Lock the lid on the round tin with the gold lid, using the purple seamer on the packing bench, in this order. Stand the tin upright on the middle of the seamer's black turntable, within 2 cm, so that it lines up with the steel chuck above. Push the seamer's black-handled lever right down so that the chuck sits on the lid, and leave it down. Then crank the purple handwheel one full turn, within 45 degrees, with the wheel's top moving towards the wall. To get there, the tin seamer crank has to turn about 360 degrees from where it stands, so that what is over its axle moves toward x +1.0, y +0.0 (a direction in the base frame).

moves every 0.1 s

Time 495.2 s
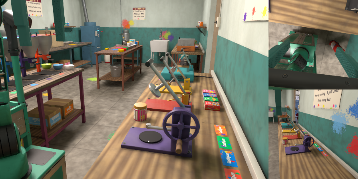C517 R445512387501600500475500403128e369490440

R498500501
R500502506500499500500
R503506515500498499500
R507512527500496498500
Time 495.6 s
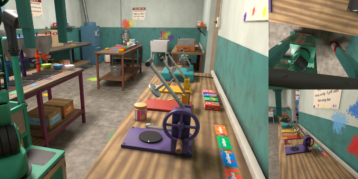C517 R446514391501600500477501403128e368490441

R511517538500495497500
R514520546500494497500
R515521550500493496500
R515522551500492496500
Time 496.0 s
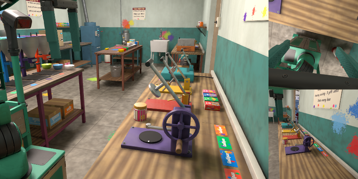C517 R453523411506600501487501401128e360491445

R514521550500492496500
R515522549500493496500
R515521548499493497500
R514520546499493498500e524495479
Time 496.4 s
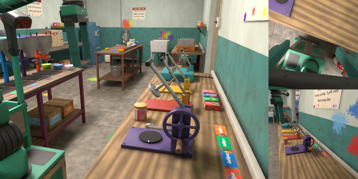C517 R460533432510599500497500400128e356491440

R513520544499494498500e532495479
R511517538499495498500e537495480
R508512529499496499500e536496486
R504506517499497500500e532497492
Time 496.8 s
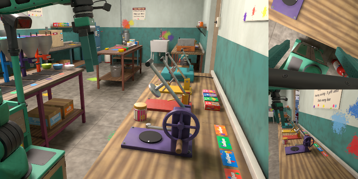C517 R464540446512599499504498400128e363490434

R502502512e529498494
R503502511499498499500e528499494
R502502511e527499494
R502502511499498500500e526499494
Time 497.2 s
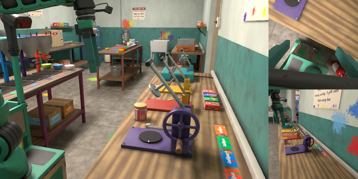C517 R465542450513599498506497400128e368490432

R502502512e523499495
R503502512499499500500e519500496
R504503514499498499500e514500495
R505506520498497498500
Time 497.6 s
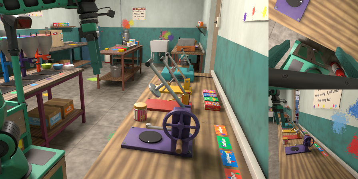C517 R467545455514599497509495401128e370489430

R507509527498496498500
R508511530498496497500
R510514532499495494500
R511515535501494491500
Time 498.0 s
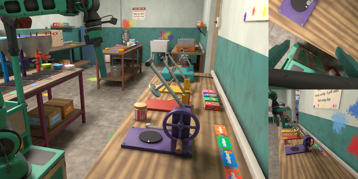C517 R471552468520598494515491402128e371489427

R512517539505493490500
R514520546509491490500
R513523551512491491500
R513526554511491493500
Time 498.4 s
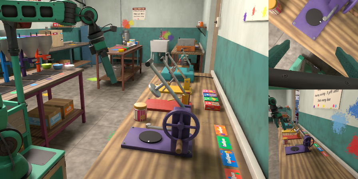C517 R477562487532594508526499403128e370490423

R512527552509491494500
R512528550507491495500
R512528549505492495500
R512529549503492495500
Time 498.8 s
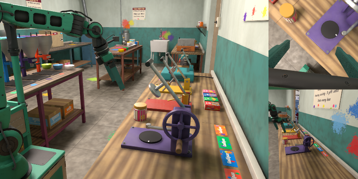C517 R483574508536591519537504407128e376489430

R512530549503492495500
R512530548502492495500
R512529548502492494500
R513530548502493494500
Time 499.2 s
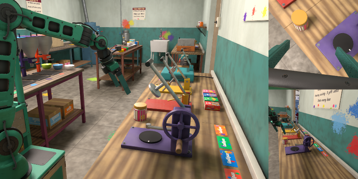C517 R488587528540588525548503412128e385491443

R514531547502493495500
R515533546501493495500
R515533542501494495500e529516542
R516534537501495496500
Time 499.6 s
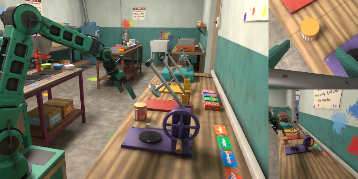C517 R494601547543585529555501417128e395496458

R516533531501496496500
R515527520
R510518511
R506507503
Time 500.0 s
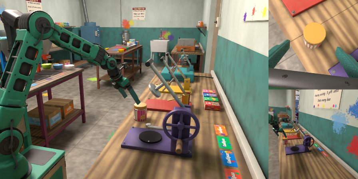C517 R499611555545584531557500418128e401501469

R501502501501500500500
hold
hold
hold
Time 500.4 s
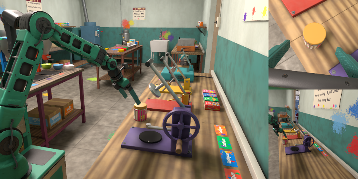C517 R500611555544584531557500418128e402501469

hold
hold
hold
R503506504
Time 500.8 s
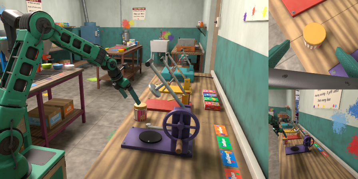C517 R500612555545584532557500418128e402501469

R507514507
R513523510
R516528511
R518532513
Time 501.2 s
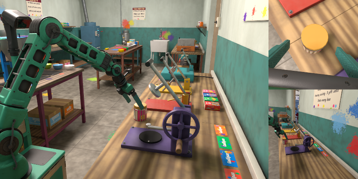C517 R506622559544584531557500418128e408506476

R518531513
R517532513
R516529512
R513523510
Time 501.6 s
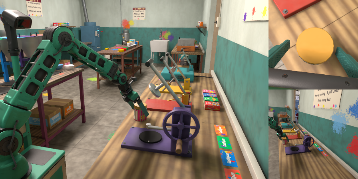C517 R513635564544584531557500418128e417515485

R509516507
R504507504
hold
hold
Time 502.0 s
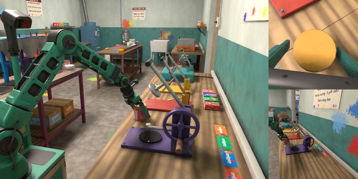C517 R515638566544584531557500418128e420518487

R499499500500500500460
R499499501500500500460
R499499501500500500460
hold
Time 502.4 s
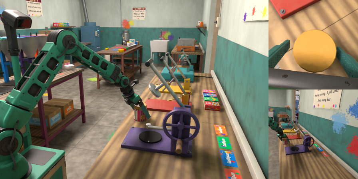C517 R515638566544584531557500418123e420518487

hold
R499499500500500499467
hold
R498500500500500500500
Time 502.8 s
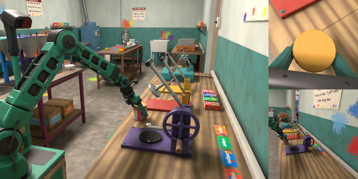C517 R515638566545584531557500418082e419518488

R499499500
R499492500e505504501
R499484500500500500490
R499476501
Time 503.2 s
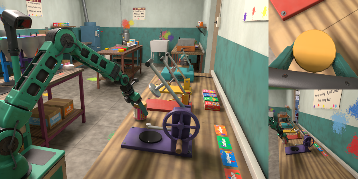C517 R515634566545584531557500418082e418517487

R499473501
R498476501
R498482500
R499491500
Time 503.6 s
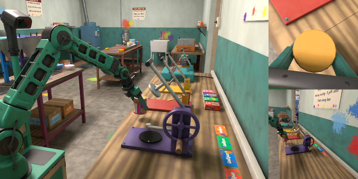C517 R515626566544584531557500418082e416514484

hold
hold
hold
R495499491500497500500
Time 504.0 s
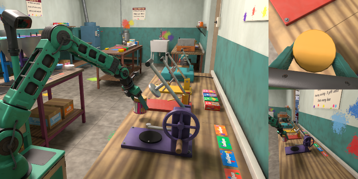C517 R515626565544584532558500418082e416514484

R491499479500494500500
R487499465500490500500
R483500456499487500500
R481499450499486500500
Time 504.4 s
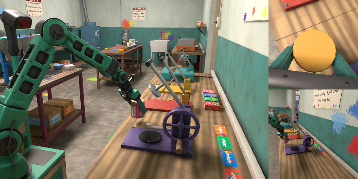C517 R510626550540584538570499428082e414507474

R480500449500485501500
R480500446500484501500
R481500447500484501500
R484500446500484500500e510497476
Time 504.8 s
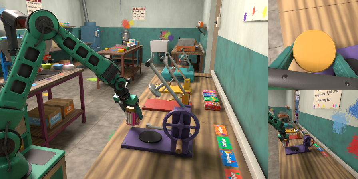C517 R502627527530584546584500446082e411501459

R491501446500484500500e515501481
R502501450499486501500
R515501457500489501500
R527502467500493500500
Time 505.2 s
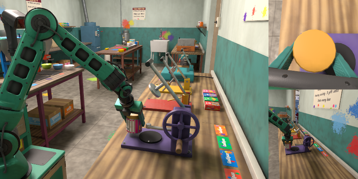C517 R505628507521584550593500462082e415500451

R534502477500496500500
R537501485
R536501487
R527504492
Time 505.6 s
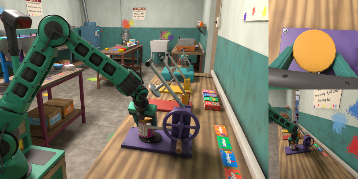C517 R521629501519584551594500465082e427506450

R517507495
R508504498
hold
hold
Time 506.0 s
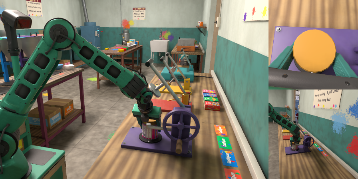C517 R524631500520584551593500464082e431508450

hold
R499500500501500500522
hold
R499500500500500500500
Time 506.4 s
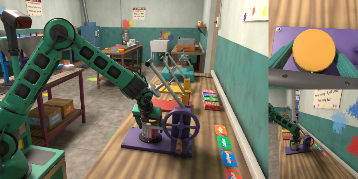C517 R524631500519584551593500464104e432508450

hold
R498494498
R496487493
R494475486499500499500
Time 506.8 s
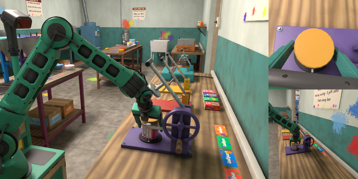C517 R523628498519584551593500465104e430507449

R492464480498500499500
R490455476497500498495
R491452476495501497500
R492448479493501495486
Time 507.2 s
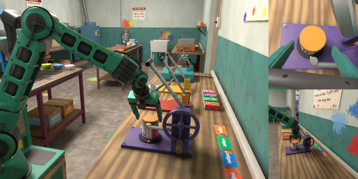C517 R520609488523585546593494464103e417499443

R494448483491501494500
R496445485489501493489
R498445488487502492500
R499448489486502491490
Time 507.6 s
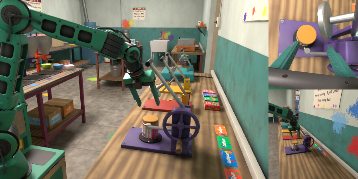C517 R519587482534589532591478464069e400493439

R499447490485502489500
R499452490484502489493
R499455491484503489500
R500460492484503489495
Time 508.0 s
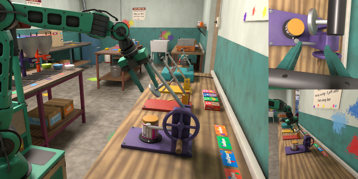C517 R519567477548587512585457468057e387491435

R499463493484503489500
R500468496483503489496
R502467502482503488500
R504473514484503490500
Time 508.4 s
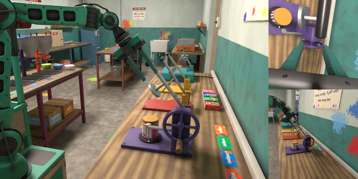C517 R520553476561579491575439477053e384490437

R506482526488503493500
R508492531493502496500
R507497528496501498500e521509535
R504499517
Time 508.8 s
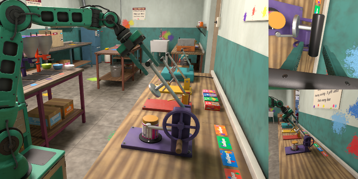C517 R523550487564575483572433481053e390493449

R501499511
hold
hold
hold
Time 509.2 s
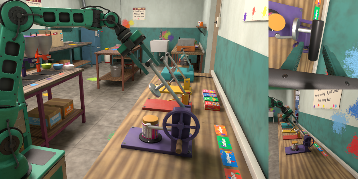C517 R523550488565574483572433481053e391493451

R498499500500500500467
hold
hold
R499499501
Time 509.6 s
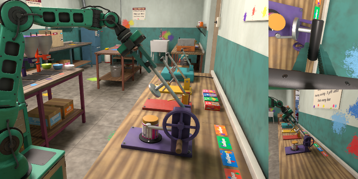C517 R523550488564575483572433481024e390493451

hold
hold
R497501502
R493504502500500501500
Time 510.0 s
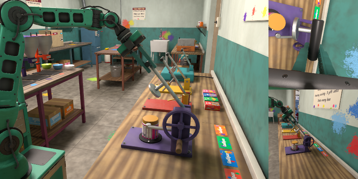C517 R523550488565574483572433481024e390493451

R486511504501500503500
R477519506502500506500
R471528508503500507500
R468534509503500508500
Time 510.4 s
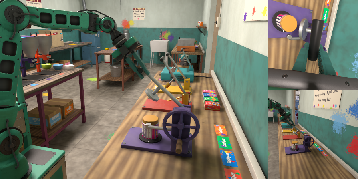C517 R514560490559579485577439480023e388492449

R467540509503500509500
R469544509503500510500
R472546508503500510500
R476547507502500510500
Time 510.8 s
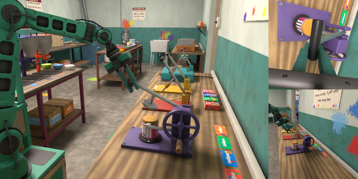C517 R502579493549587488584450478024e387492446

R480545506502500509500
R485542504502500508500
R489537503502500508500
R492530502502500507500
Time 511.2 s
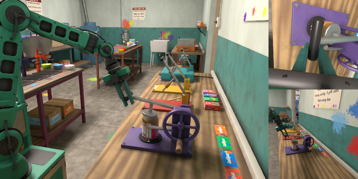C517 R496597495539592490589460477024e389492448

R495523502
R497516501501500502500
R498509501
R499505501
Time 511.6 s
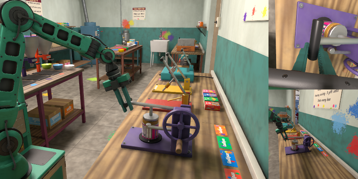C517 R495603495536593491590462477024e392493450

R499503500
hold
hold
R499499500
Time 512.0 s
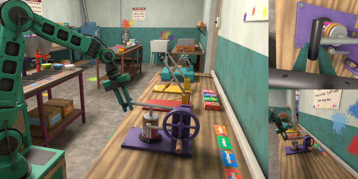C517 R495603495536593491590463477024e392493449

hold
hold
hold
hold
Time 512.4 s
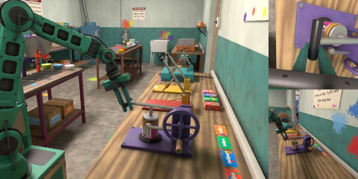C517 R495603495536593491590463477024e392493449

hold
hold
hold
R499499500500500500526
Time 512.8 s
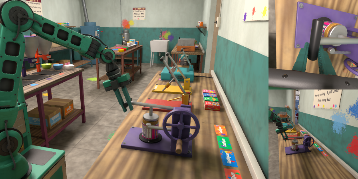C517 R495603495536593491590463477024e392493449

hold
hold
hold
R498499499
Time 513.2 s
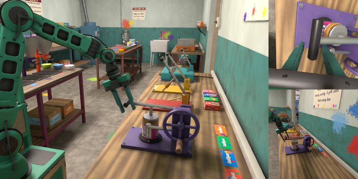C517 R495603495536593491590463477050e392493449

R496500490
R493500479501501500500
R492498465502501499500
R495497454503500499500
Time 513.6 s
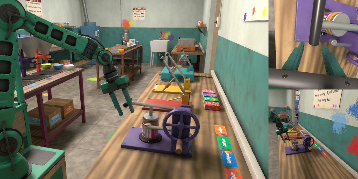C517 R493603484537593493589463476050e388491443

R507497452503500499500
R521499454504500499503
R533502460504500499500
R540503464504500498500
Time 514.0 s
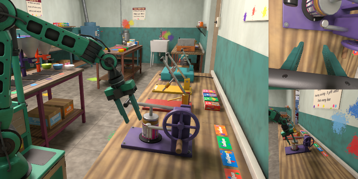C517 R504604465538592498589463473053e386491436

R544504468504500498500
R545504466504500498500
R545504467504500498500
R544504468504500498503
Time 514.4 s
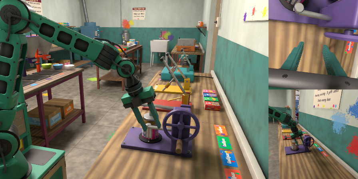C517 R524606451540592503588463471056e399493439

R543508471504500498500
R543515474504500498500e559522508
R540523481504500499500
R535531489
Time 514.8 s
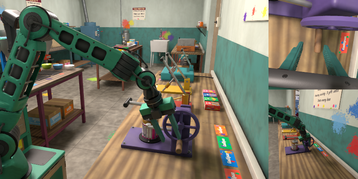C517 R542614441540591508588464469056e417499441

R528535496502500499500
R521534503
R515529504
R509520505
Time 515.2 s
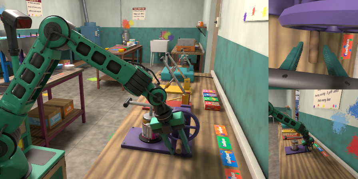C517 R550628441541591509588464469056e431507443

R504509502
hold
hold
hold
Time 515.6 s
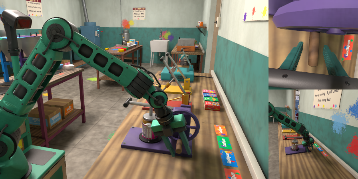C517 R551629442541591509588463469056e433508444

hold
hold
hold
hold
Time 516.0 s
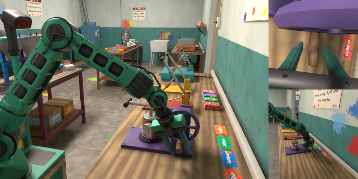C517 R551629442541591509588463469056e433508444

R499498500500500500467
hold
hold
hold
